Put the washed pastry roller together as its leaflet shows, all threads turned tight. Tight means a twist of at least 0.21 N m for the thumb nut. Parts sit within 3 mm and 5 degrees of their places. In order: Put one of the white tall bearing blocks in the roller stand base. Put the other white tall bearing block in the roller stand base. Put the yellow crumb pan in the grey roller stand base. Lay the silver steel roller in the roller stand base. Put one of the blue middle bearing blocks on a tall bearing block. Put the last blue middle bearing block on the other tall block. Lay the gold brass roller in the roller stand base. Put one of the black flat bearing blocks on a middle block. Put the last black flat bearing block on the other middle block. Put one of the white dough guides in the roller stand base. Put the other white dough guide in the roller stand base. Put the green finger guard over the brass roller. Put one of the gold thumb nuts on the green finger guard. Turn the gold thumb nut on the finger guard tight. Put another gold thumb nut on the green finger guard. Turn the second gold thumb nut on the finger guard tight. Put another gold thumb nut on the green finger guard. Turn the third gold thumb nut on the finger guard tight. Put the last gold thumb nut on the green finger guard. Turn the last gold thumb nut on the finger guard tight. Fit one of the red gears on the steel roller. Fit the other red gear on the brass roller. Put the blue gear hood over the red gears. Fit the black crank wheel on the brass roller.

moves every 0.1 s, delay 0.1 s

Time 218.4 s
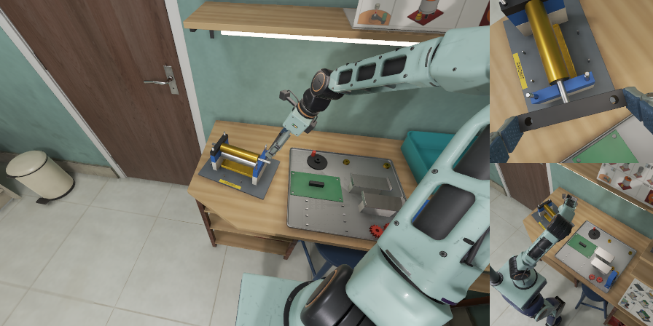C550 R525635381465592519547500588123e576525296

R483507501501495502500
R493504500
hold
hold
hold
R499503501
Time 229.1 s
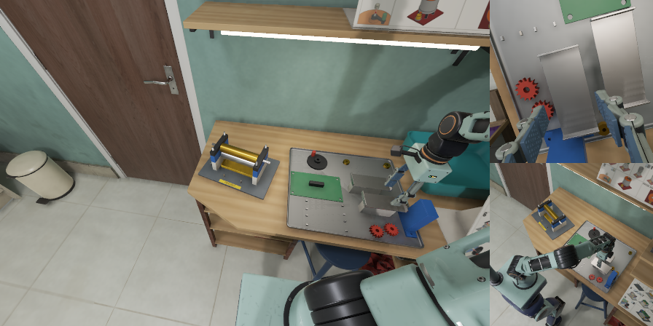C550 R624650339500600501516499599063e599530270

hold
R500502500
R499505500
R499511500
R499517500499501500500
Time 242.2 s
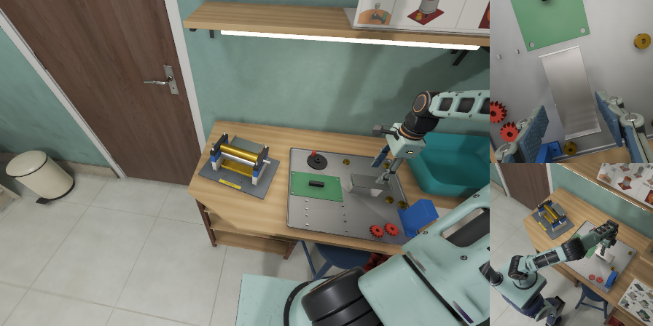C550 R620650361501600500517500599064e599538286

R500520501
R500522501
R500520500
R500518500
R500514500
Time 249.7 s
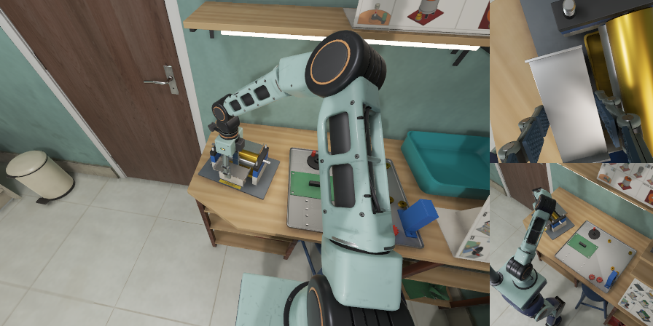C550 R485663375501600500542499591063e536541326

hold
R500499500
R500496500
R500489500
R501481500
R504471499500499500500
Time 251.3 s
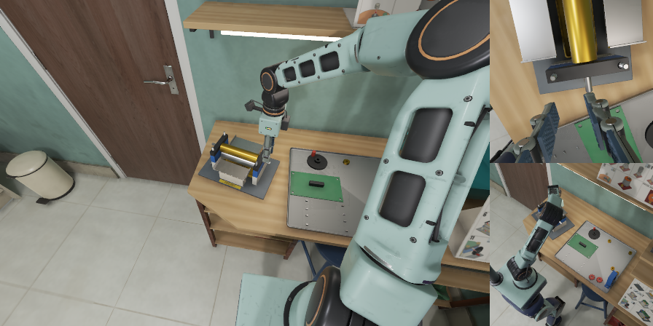C550 R522638372501600500531500595036e560524306

R553514496499496500500
R553517496500496499500
R553519495500497499500e527509493
R550523496500497500500
R547527497500496500500
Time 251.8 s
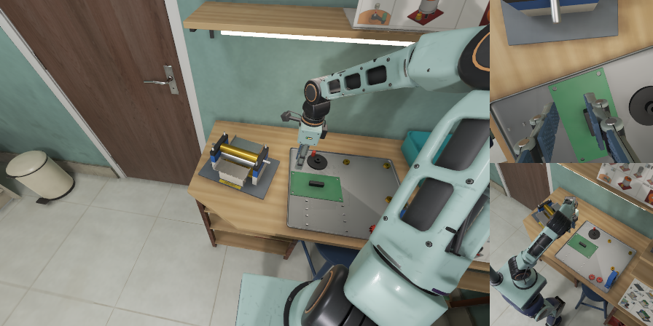C550 R552646370501600500524500597036e574527301

R542529497500496500500
R533529498500497499500
R523526498501498499500
R513518499501498500500
R506510499
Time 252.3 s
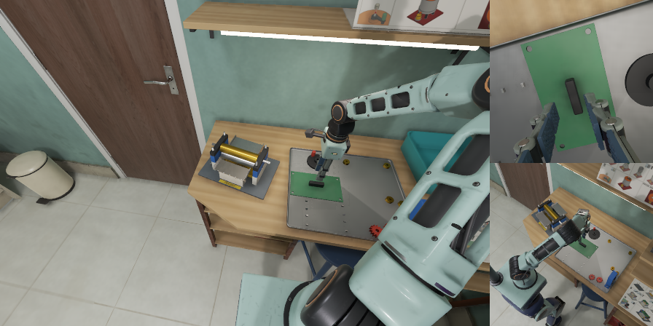C550 R572662368500600499518501598036e585536302

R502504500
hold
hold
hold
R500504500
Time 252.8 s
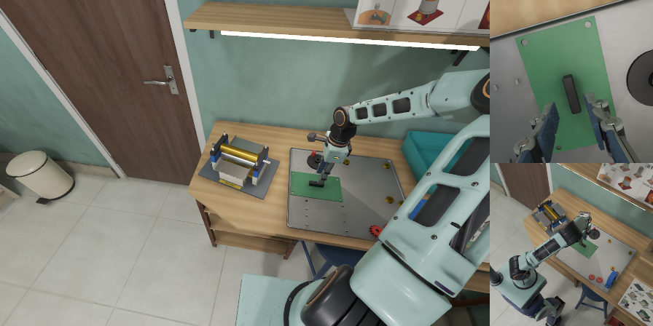C550 R574664368500600500516500599036e586538302

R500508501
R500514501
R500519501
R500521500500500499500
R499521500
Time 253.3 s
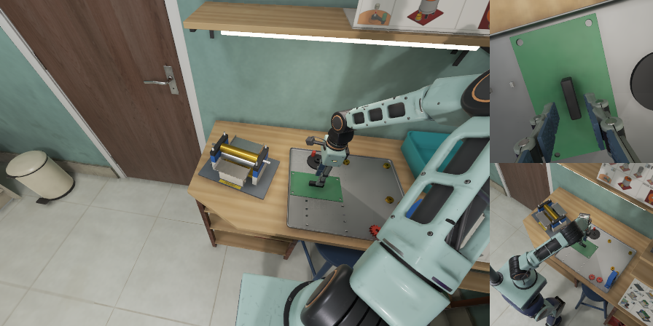C550 R574670368500600500516500599036e587541305

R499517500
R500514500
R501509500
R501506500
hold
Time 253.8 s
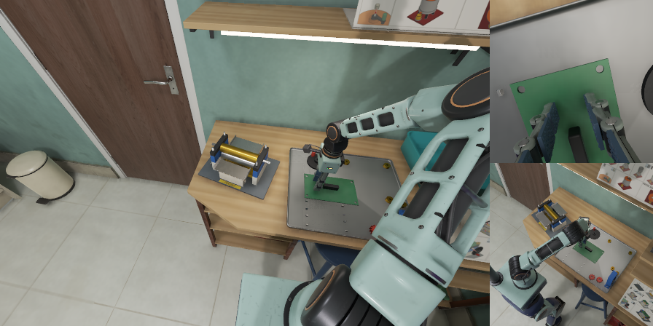C550 R574679368501600499516500599036e587546309

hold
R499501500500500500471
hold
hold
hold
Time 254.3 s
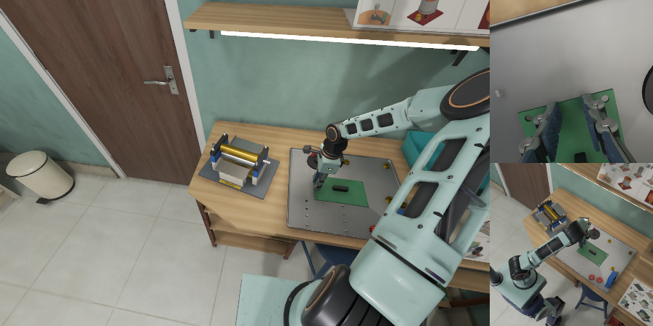C550 R574680368501600500516500599023e587546310

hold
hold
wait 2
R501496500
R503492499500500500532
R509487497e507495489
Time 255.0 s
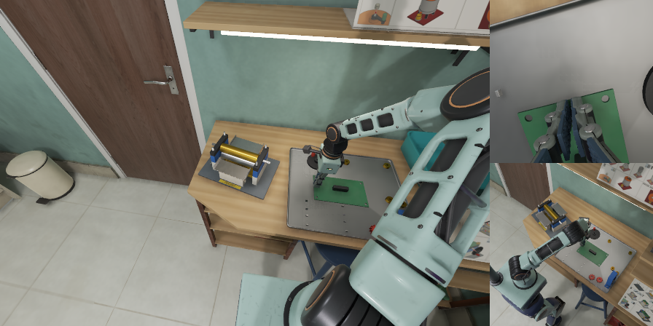C550 R574679368501600500516500599004e587545309

R517484496
R525485494500500501500
R531488493
R532495492
R531501493
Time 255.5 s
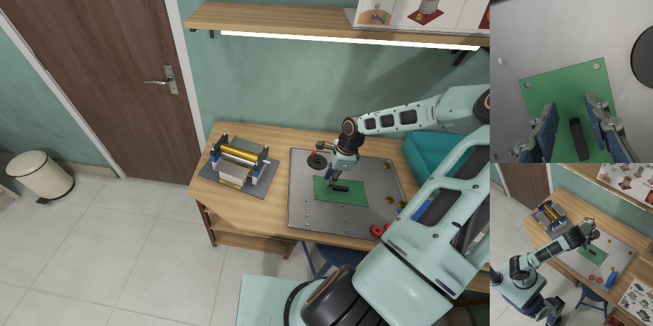C550 R584671366500600500516500599036e592542301

R525508494
R519513495
R512515498
R505515499
R501511500
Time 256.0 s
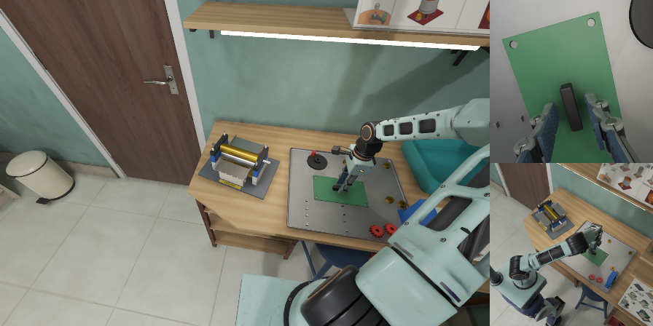C550 R597676363500600500516500599036e598547298

R499506500
R500502500
hold
hold
R500500500501501500471
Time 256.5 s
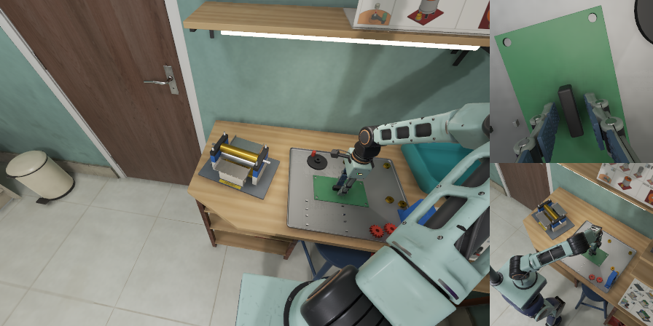C550 R597679363500600500516500599036e598548300

hold
R500500500500500500500
hold
hold
hold
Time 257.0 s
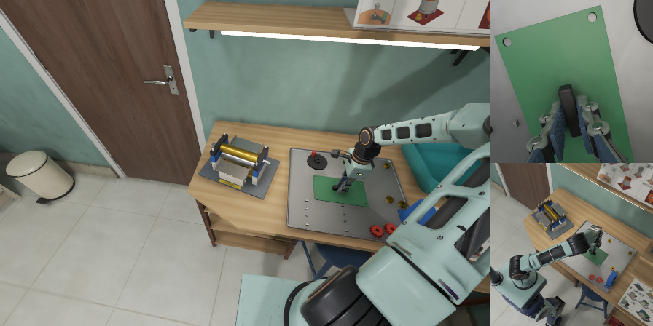C550 R597679363500600500517500599016e598548299

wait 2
R500497500
R499492500
R496482501500501500500
R492472502
R484463505500502500500
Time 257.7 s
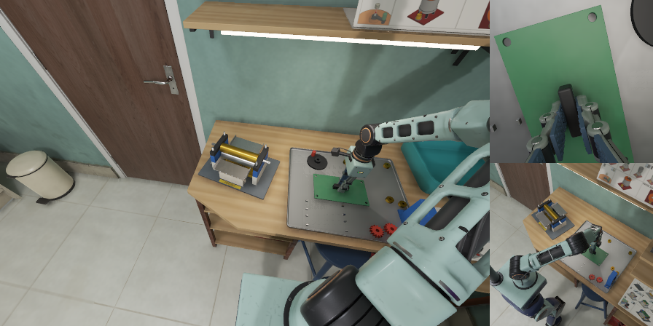C550 R596676363500600500517500598015e597546298

R477458507500503500500e485477493
R468458509499503500500e482478497
R463462511499504500500e479480501
R459466513500504500500
R456469513500503500500
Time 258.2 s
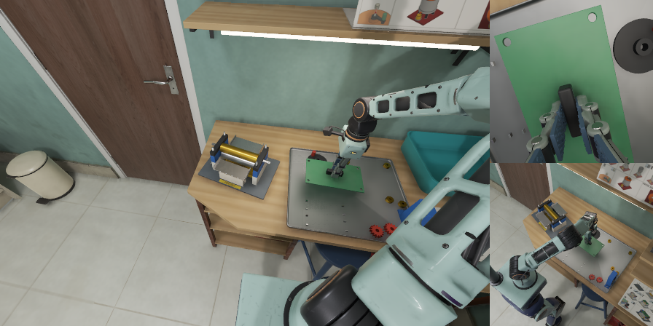C550 R582655367501600500523500597015e588534296

R455472514500503500500
R454475515500504501500
R452478515500504501500
R450480516500503500500
R451484516500503500500e480501516
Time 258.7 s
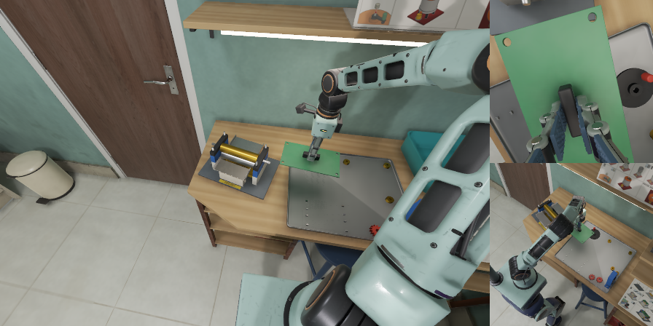C550 R557640375500600500530500595015e574527300

R450487517500503501500
R450492517500503500500
R450495518501504500500
R449500519501504500500
R451505518501503501500
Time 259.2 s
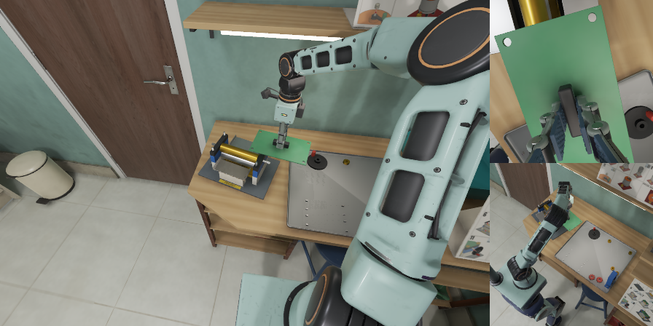C550 R529634384501600500536500593015e561529311

R455509517501503501500
R463510515
R475508510500502500500
R486506506
R494503503e500505504
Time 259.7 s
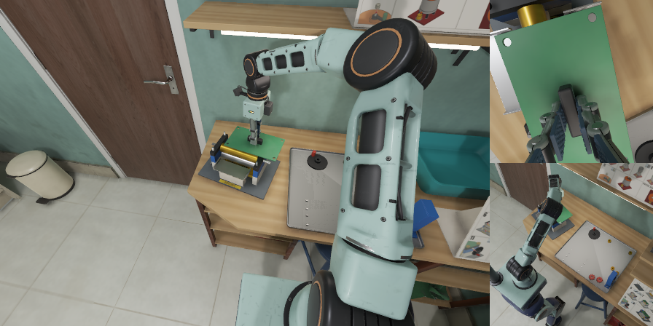C550 R507639393501600500541500591015e548537322

hold
hold
hold
R495499499
R489499499
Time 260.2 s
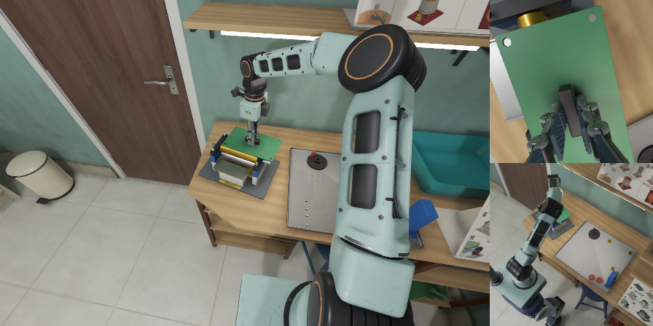C550 R506640394500600500541500591015e548539323

R481500498501500500500
R477500498
R477501498
R481503498
R489505499
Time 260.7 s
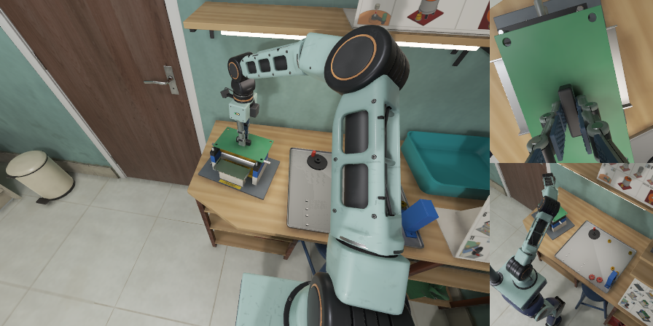C550 R496641393501600501541499591015e542540324

R496506499
R500506500
R500505500
R500503500
hold
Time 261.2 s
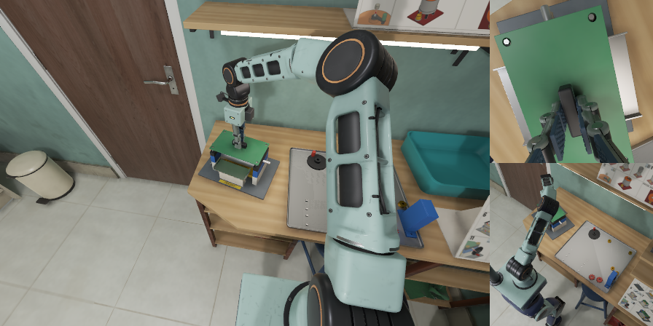C550 R493644392500600501541499591015e541541326

R500500500
hold
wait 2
R500500499
R500502499
R500504500500499500500
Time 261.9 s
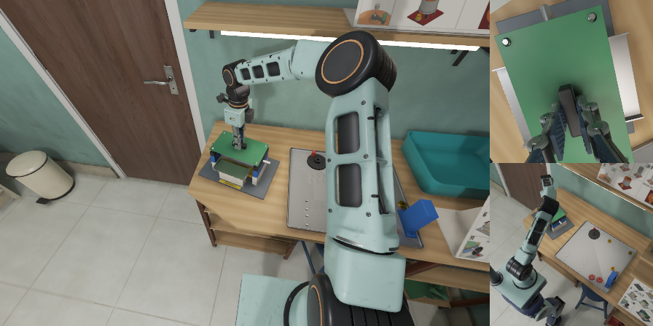C550 R493645392500600501541499591015e540542326

R500506500
R500506500
R500505500
R500502500
hold
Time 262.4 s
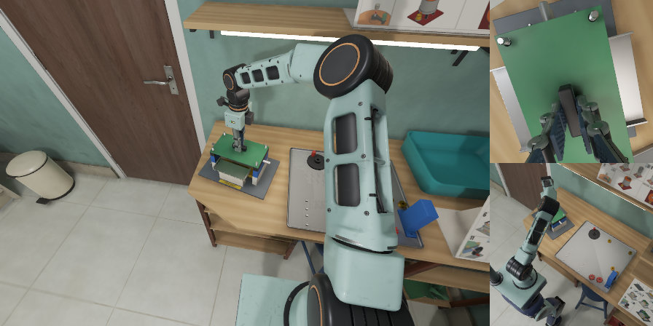C550 R493648392500600501541499591015e540543327

hold
R500501500500500500512
hold
hold
hold
hold
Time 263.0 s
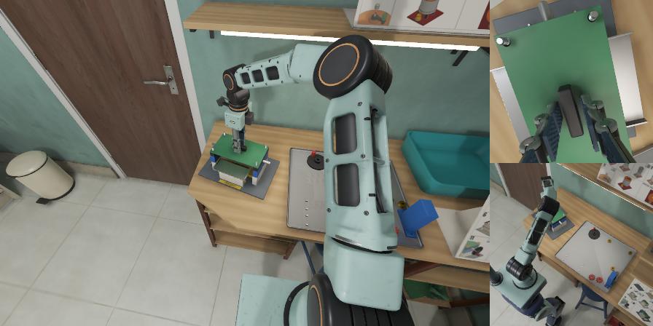C550 R493649393500600501541499591027e540543327

hold
R500499499
R500496499
R501490500500501500500
R503483500500502500500
R510476500500506499500
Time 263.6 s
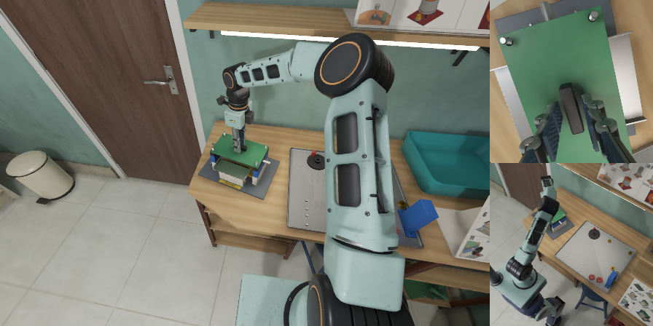C550 R493646392500600501541499591028e540542326

R521472500501511498500
R534475499502516497511e513481484
R546482498502521496500
R554489498502523496500
R559495498503524496500
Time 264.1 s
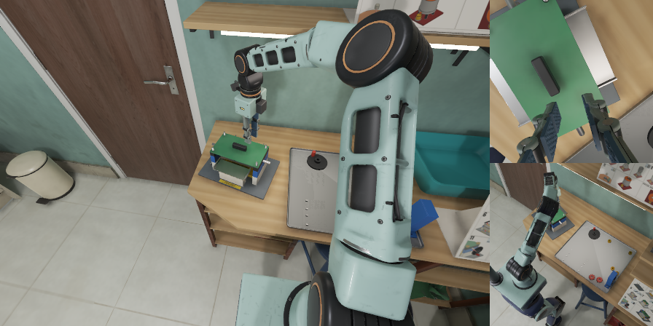C550 R507634392505600503562495579036e545533319

R560500498504524496500
R559503498504524495500
R560505498504524495500e512494490
R559507499505524496500
R560508499506524497500
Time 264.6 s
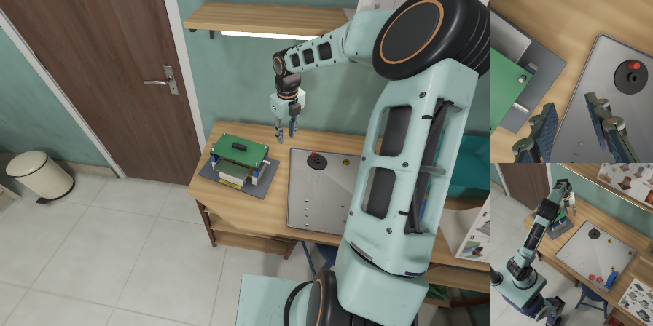C550 R540634391515599506589484542038e553526311

R559508499506523497500
R560509498506524496500
R558510499507524496500
R557512499508523497500
R558513499508523497500e514506501
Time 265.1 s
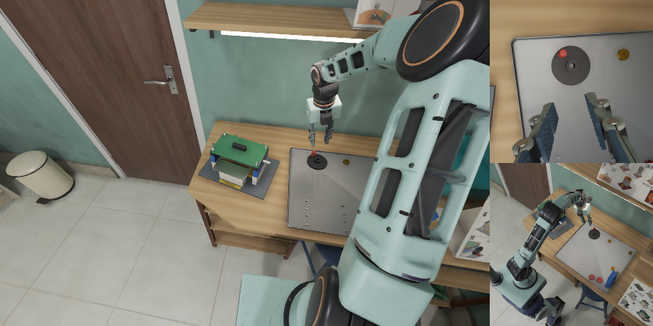C550 R573638390524597509597476496039e558526308

R559513499509523497500
R559514499509523497500
R557515499510522497500
R558517500510523497500
R557517501511523498500
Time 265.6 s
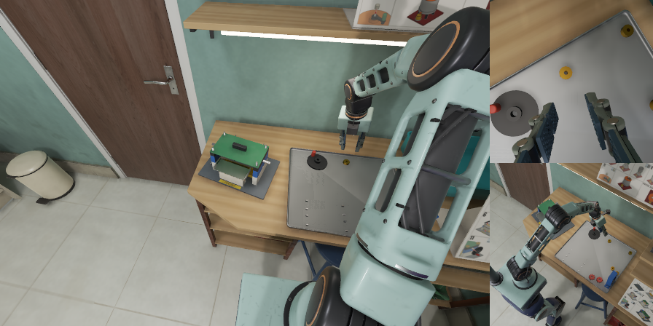C550 R605646389533594512584477451039e565531310

R557518501511522498500
R557520500512522498500
R554523502512521498500e517526511
R549525502512520498500
R544525503511518498500
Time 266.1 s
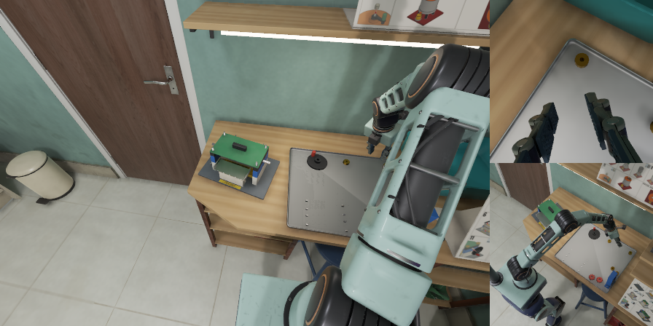C550 R636657390542590515555488417039e574542316

R532521504509514498500
R519515503506509499500
R509508502503505499500
R503503501
hold
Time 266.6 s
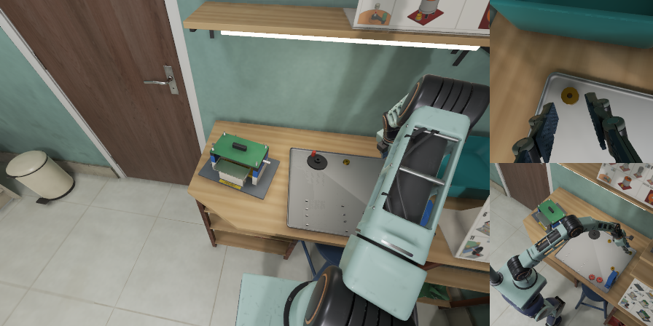C550 R652667391547587517534500406039e578554321

hold
hold
R502503501501500500500
R504506502
R508512503
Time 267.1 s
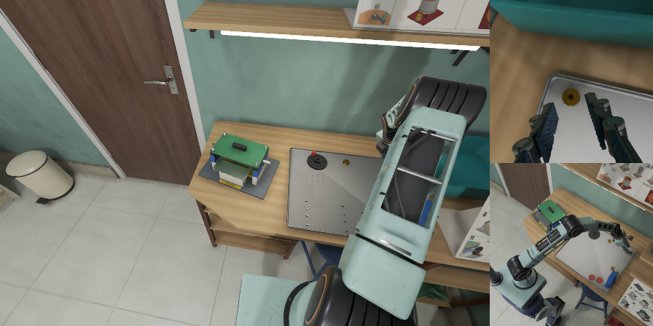C550 R652668391547586517534500406039e578554321

R510515506500499500500
R510517505
R510516504
R509515503
R507512502
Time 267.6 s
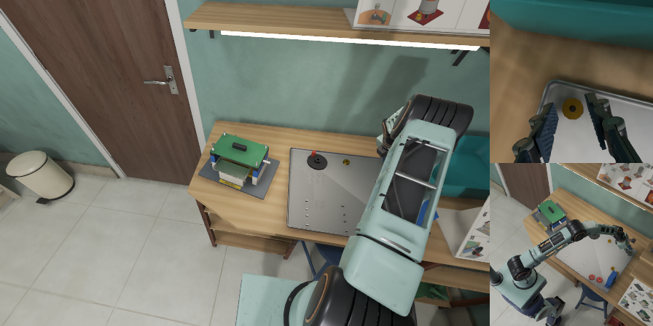C550 R657676394547587517535500406039e582564323

R504508502501500500500
R502504502
hold
hold
hold
R500501500500500500478
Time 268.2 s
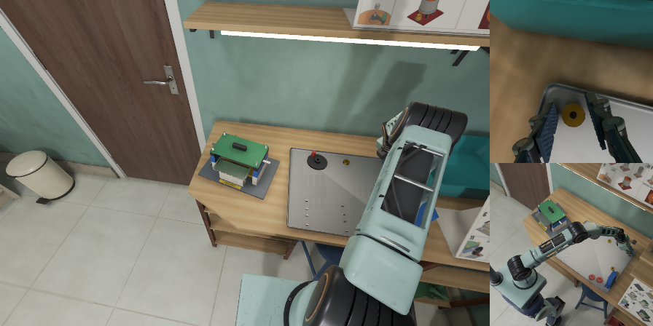C550 R659679394547586518535501406038e584568323

hold
hold
hold
hold
hold
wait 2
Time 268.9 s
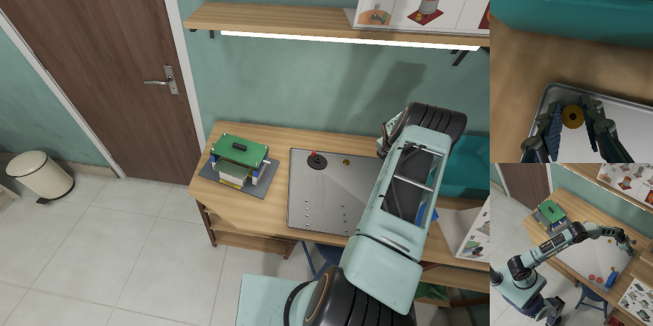C550 R659679394547586518535500406025e584568324

R500497500
R498492500499498501500
R493481500497494501500
R485473500495489502500
R473467500493483504500
R461465500491478506500
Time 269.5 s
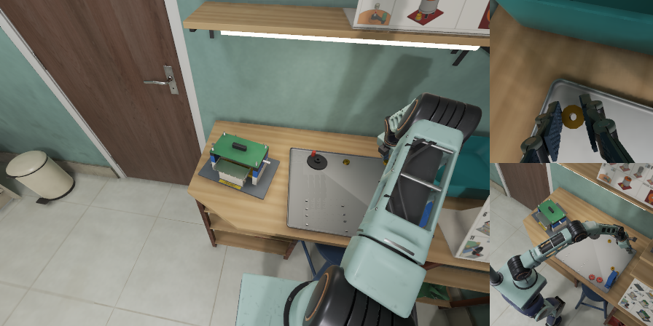C550 R656672394544588519543497410025e584561321

R452467500490475506500e503468479
R446472500490474506500
R444476500492473507500
R443478500493473507500
R441480500494472507500
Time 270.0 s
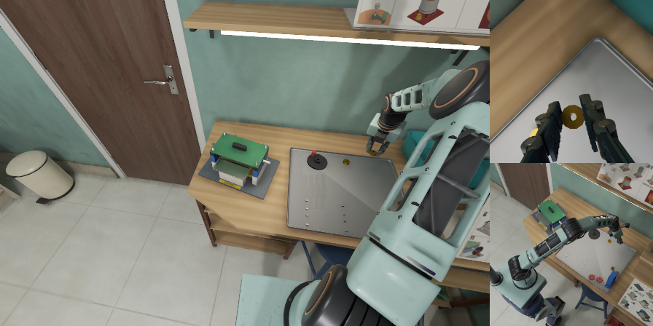C550 R630656394526594520579491439025e584544310

R442483500495473506500
R441484500496472506500
R440484500497472507500e504492489
R440486500498472507500e505495490
R441487500500472506500e504497493
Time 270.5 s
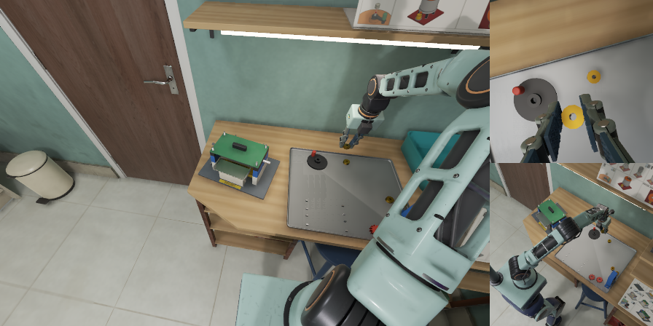C550 R597646394505598520599497488025e583535304

R440487501501472506500
R439488500502472507500
R440490500504472507500
R440490501505472507500
R440491501506473506500
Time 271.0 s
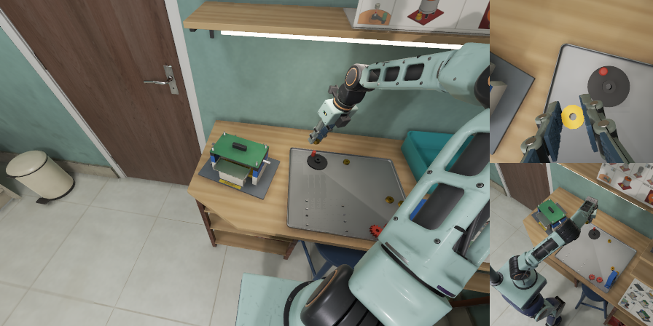C550 R565640394484597520591507540025e584534301

R438493501507473506500e507511506
R438495501508473506500
R441497502509474507500
R447501502509477506500
R455504502509480505500
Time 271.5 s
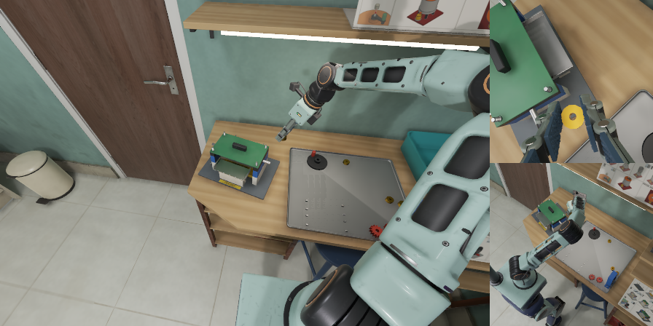C550 R531636395464591519559506580025e586540305

R469504502507486504500
R482504501504492503500
R492502501
hold
R501500500500500500500
